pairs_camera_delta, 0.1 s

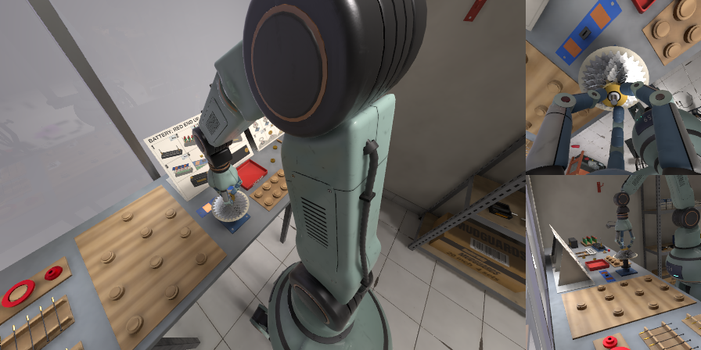R -122 74 633, 0 66 75, 92 30 -27, 28, tips 0 -19 145, 24 6 146, -14 18 146. Base. Camera 672, 0 -67 -74

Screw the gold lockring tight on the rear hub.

position x=+0 y=-11 z=-11 rotation rx=+0.0 ry=+0.7 rz=+0.7 grip=+4 thumb thumb_x=+0 thumb_y=-7 thumb_z=+2 index index_x=+1 index_y=+4 index_z=+0 middle middle_x=-6 middle_y=+0 middle_z=+1 | base forward=+0 left=+0 turn_left=+0.0
